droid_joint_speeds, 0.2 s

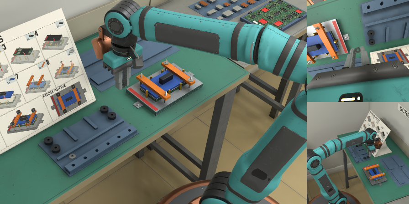R joints -26 -20 119 1 81 18, 408 175 94, -1 1 -100, -14 99 1, 17. Camera -451 742 984, 57 -46 -68, -58 -81 6

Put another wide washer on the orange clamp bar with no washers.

[0.56, 0.02, -0.02, 0.00, 0.00, -0.56, 0.89]
